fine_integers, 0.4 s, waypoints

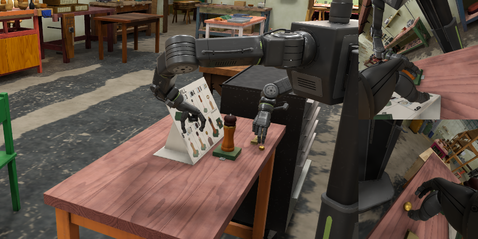R 354 -53 51, 0 -1 -100, -52 86 0, 40, tips 13 13 105, 20 66 105, 5 65 106, -9 34 56, -18 33 50. L 384 300 152, -10 -8 -99, 38 92 -11, 50, tips 12 -8 105, 20 -70 105, 5 -71 105, -8 -34 56, -18 -33 51. Base. Camera -707 1139 690, 77 -54 -34, -57 -82 4
35361,-5320,5146,8414,-30240,86,3976,1266,1322,10459,1995,6577,10535,512,6540,10572,-854,3391,5559,-1818,3258,4998,38416,29968,15180,-6048,-29990,1527,4974,1246,-821,10457,1980,-7047,10543,543,-7064,10512,-829,-3368,5568,-1801,-3279,5052,0,0,0

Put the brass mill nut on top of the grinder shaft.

35342,-5236,2091,8289,-30285,-99,3315,1266,1722,10459,1995,6177,10535,512,6040,10572,-857,3395,5557,-1795,3257,5010,38419,29969,15178,-6047,-29991,1528,5023,1268,-779,10458,1981,-6984,10555,539,-7072,10500,-836,-3348,5529,-1784,-3281,5061,0,2,2
